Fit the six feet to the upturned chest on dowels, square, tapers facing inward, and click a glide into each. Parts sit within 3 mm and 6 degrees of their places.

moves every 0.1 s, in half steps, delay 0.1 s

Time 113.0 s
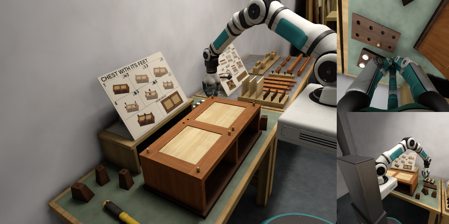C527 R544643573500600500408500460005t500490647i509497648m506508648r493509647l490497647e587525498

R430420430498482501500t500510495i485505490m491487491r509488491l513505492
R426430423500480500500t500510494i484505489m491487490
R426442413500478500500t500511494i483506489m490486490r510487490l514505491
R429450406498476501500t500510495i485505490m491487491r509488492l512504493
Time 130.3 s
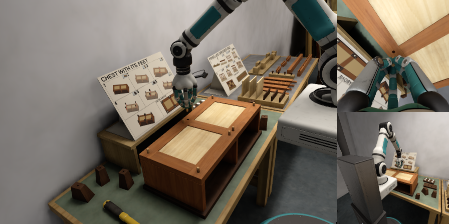C527 R505619492500600502443502418004t500489647i511497648m506508648r495508647l492497649e579497455

R503510500
R503506500t501513493r509488491l521504487
R503502500
hold
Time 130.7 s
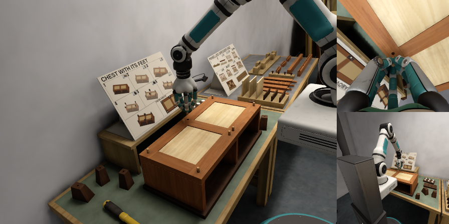C527 R505622492500600502443502418004t500489648i511497648m506508648r495508647l492497649e578497455

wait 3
R504498502
R505498504
hold
hold
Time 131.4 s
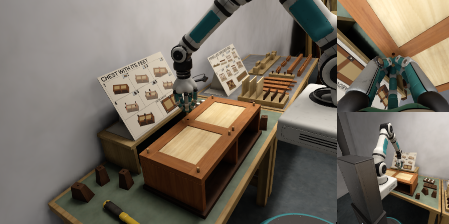C527 R506622493500600502443502418004t500489648i511497648m506508648r495508647l492497649e579497455

hold
Rt501513492i482505488r508489491l521505487
hold
hold
R503516500
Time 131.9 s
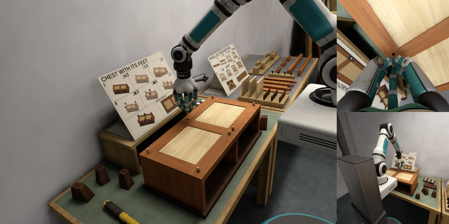C527 R506622493500600502443502418004t500490647i511497647m506508648r495508647l492497649e579497455

R503532500
R503528500
R502514499
R504508499t501513493r508489492
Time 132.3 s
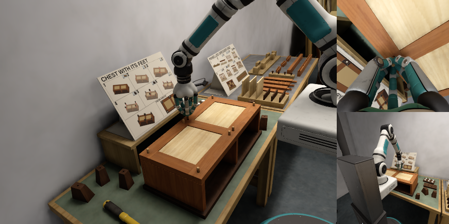C527 R506628493500600502443502418004t500490647i511497647m506508648r495508647l492497649e576500456

R504508499t501513492
R503508500t501513492
R503506500t501513492
R503506500t501513492
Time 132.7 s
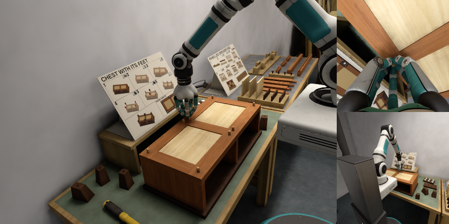C527 R506629493500600502443502418004t500490647i511497647m506508648r495508647l492497649e575500457

R503504500t501513493
Rt501513493
Rt501513493
R503504500t502516490i477507484m488479484r510486489l525506483
R503510500t502523483i468510474m482471473r517477479l536509471
R503518500t502527480i463511468m479467467r519473473l540510464
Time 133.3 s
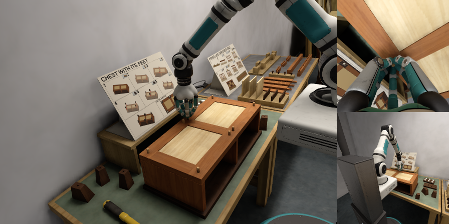C527 R506630493500600502443502418003t500490647i511497647m506508648r495508647l492497649e575501457

R503524500t502527480i463511467m478467467
R504526499t502526480r519474474l539511464
R504528499t502526480i464511468l539511465
R504530499i464511469m476469467r520471470l538513466
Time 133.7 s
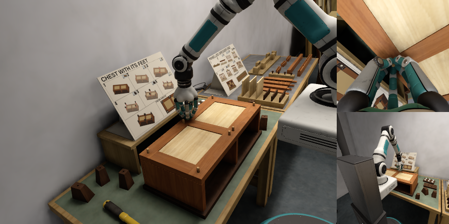C527 R506632493500600503443502418003t500490647i511497647m506508648r496507646l493497649e574502458

R504528499
R504530499
hold
R504528499
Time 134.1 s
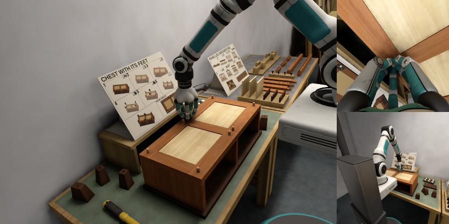C527 R506632493499600503443502418002t500490646i511497647m506508648r496507646l493497648e573502458

R504518499
R504508499
R504500499
R504496499
R503494500
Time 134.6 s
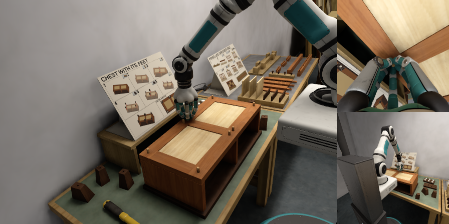C527 R506632493500600502443502418003t500490647i511497647m506508648r496507646l492498649e574502457

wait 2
Rt500514492i480506487m487482486r511484487l522507486
Rt500500499i499500500m500499500r500499500l501500500
Rt500499500i501500500m500501500r500501500l499500499
hold
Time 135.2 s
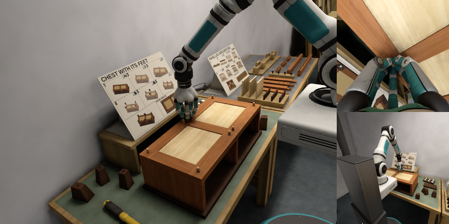C527 R506632493500600502443502418007t500488647i512496648m507509649r494509648l490497650e574501457

R503498500t500500499i500500499m500500499r500500499l500500498
Rt500500499i500500499m500500499r500500499l500500498
Rt500496500i504499499m502503499r497503499l496498499
Rt500491500i507497499m505507498r494507499l490496498
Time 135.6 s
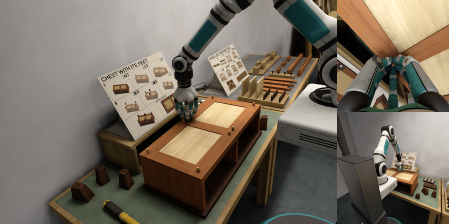C527 R506632493500600502443502418009t500487647i513496648m508510649r494509647l489497648e574501457

Ri508497499m506508498r494508500
Rt500496500i504498500m504505499r496505500l493498499
Rm501502500l497499500
Ri499500500
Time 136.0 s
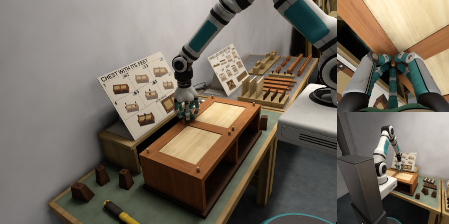C527 R506632493500600502443502418025t500480647i520494647m512517646r488516646l481494646e574501457

R503490500t500496500i503499500m502502500r498503500l497499500
R503478500t500493500i506498500m504505500r496506500l493498500
R512466503498504501500t500490500i510497500m506508500r494508500l490497500
R532458509500508503500t500489500i511496500m507510500r493510500l489496500
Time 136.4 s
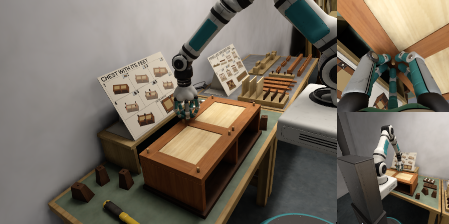C527 R506628493500600502442502419035t500474647i524492647m515521646r485521646l475492646e576499457

R559458518500514503500t500490500i511497500m506509500r493509501l490497501
R587466529498522504500
R608476536497530502500l496499500
R617484539495536504500
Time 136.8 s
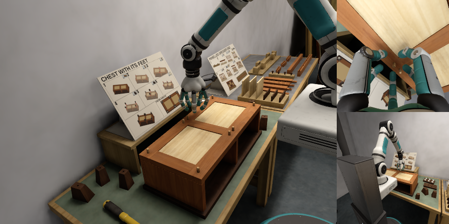C527 R520621498498600501432499427055t500464647i534489647m521529646r479529647l467489647e590491456

R619490541495540504500
R620494540495544504500
R620496540495546504500
R621498541495548504500
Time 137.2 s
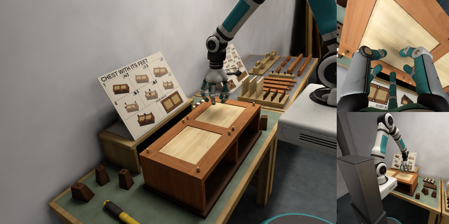C527 R546619506494600499413494452056t500464647i535489647m521529646r479529647l465489646e604486455

R620498542494548502500
R619500541492548503500
R620502540492548503500
R620506540493546500500
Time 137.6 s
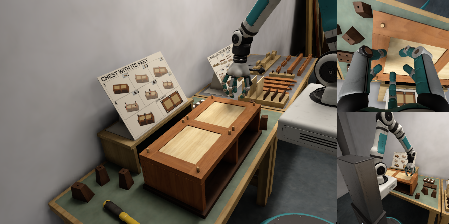C527 R572619515489599496401489487056t500464647i535489647m521529646r479529647l465489646e614484456

R615520539493544500500
R608542536493540500500
R593566533493536500500
R569586525494530499500
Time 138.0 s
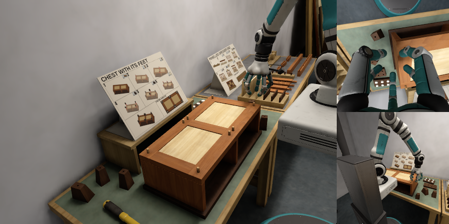C527 R596626524486599494403488520056t500464647i535489647m521529646r479529647l465489646e619487466

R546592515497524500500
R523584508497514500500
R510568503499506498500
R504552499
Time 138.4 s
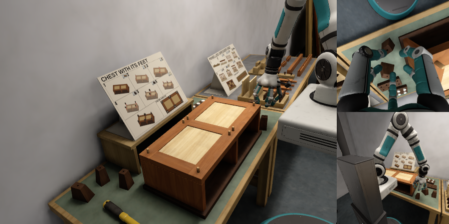C527 R605645527485599493407488535056t500464647i535489647m521530646r479529647l465489646e620496482

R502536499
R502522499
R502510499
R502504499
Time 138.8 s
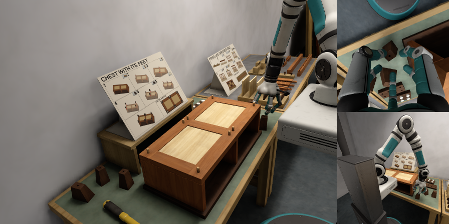C527 R605652527485599493407489536056t500464647i535489647m521530646r479529647l465489646e620499486

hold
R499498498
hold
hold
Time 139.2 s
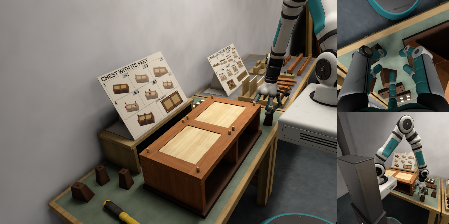C527 R605653527485599493407489535056t500464647i535489647m521529646r479529647l465489646e620499487

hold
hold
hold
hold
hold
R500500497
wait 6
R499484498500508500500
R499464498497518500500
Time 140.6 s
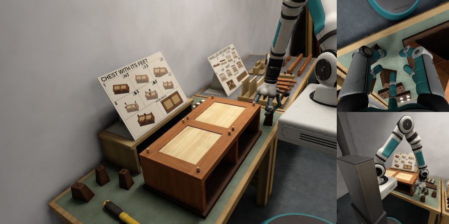C527 R605652527485599493408489538056t500464647i535489647m521529646r479529647l465489646e620499486

R502440499494536499500
R504422499492554496500
R504418499491564494500
R504422502489568496500
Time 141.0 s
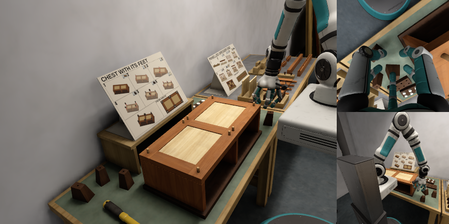C527 R605638527485599494424493564056t500464647i535489647m521529646r479529647l465489646e621491473

R506426505489570496500
R512434509490568497500
R517456512490558497500
R522482516490550497500
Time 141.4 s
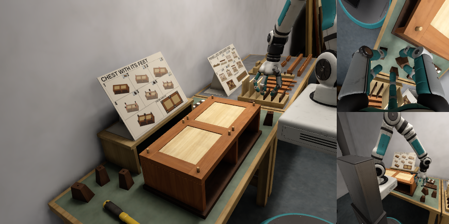C527 R607623528485599494465500594056t500464647i535489647m521530646r479529647l465489646e623486464

R526520521492554496500
R527550522492562496500
R526570521490566497500
R526576521490564497500
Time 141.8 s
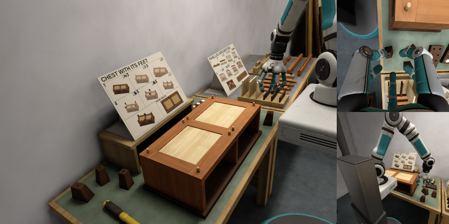C527 R612630533485599494508508599056t500464647i535489647m521530646r479529647l465489646e625491474

R522578516493550498500
R516572511498532497500
R508560504499516498500
R503546500
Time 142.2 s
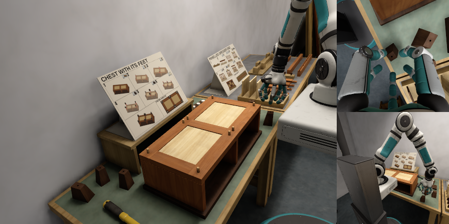C527 R617647536485599494540512591056t500464647i535489647m521530646r479529647l465489646e626499487

R500530500
R500516497
R500506497
hold
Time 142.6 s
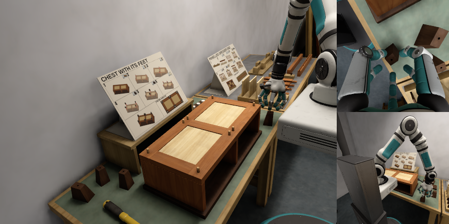C527 R617653537484599494541512590056t500464647i535489647m521530646r479529647l465489646e626502490

hold
hold
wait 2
R500516497
R500534497
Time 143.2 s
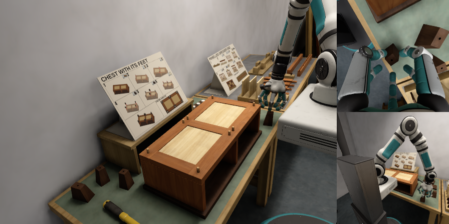C527 R617655536484599494541512591056t500464647i535489647m521530646r479529647l465489646e626503491

R502542499
R500542500
R502538499
R500532497t500502500i498500500m499499500r502498500l501500500
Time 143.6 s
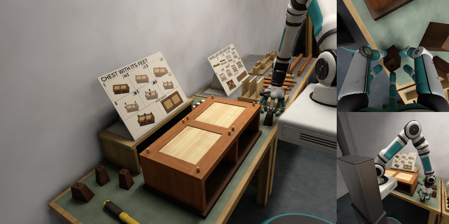C527 R617664537484599494541512591056t500464647i535489647m521530646r479529647l465489646e626509498

R500522497t500506500i495501500m497496500r504495500l504501500
R499514498
R500506500t500506500i495501500m497496500r504495500l504501500
Rt500506500i495502500m497496500r504495500l504501500
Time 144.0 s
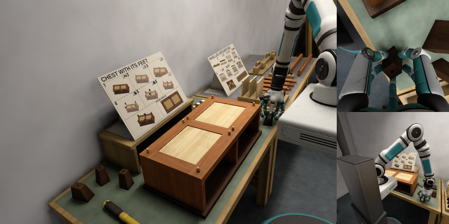C527 R617668537484599494541512591044t500470647i530490647m518526646r483524647l469490646e626512500

Rt500506500i495502500m497496500r503495500l504501500
Rt500506500i495502500m497496500r504495499l504502500
R500498497t500500499i495502500m497496500r501499499l504502500
Ri495501500m500499500l504502500
